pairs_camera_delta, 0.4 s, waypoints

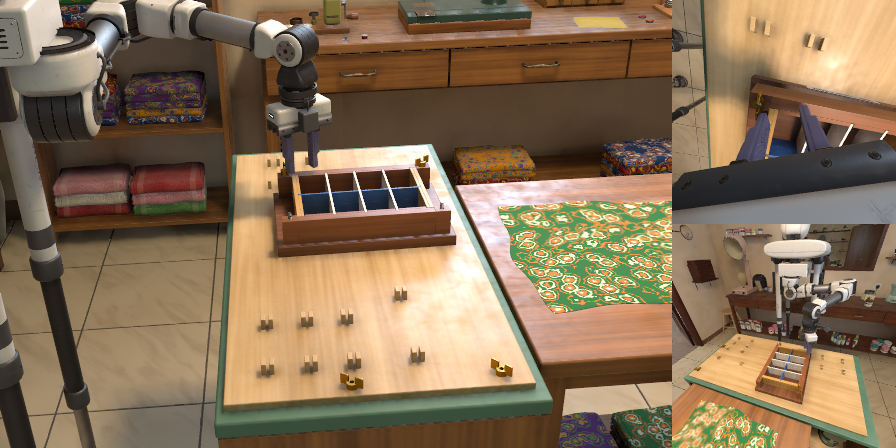R -64 -114 1600, 3 88 47, 85 -26 45, 38. Base. Camera 743, -2 -88 -46

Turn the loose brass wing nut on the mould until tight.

position x=-23 y=-2 z=+6 rotation rx=-0.3 ry=-8.9 rz=-4.4 grip=+1 | base forward=+0 left=+0 turn_left=+0.0
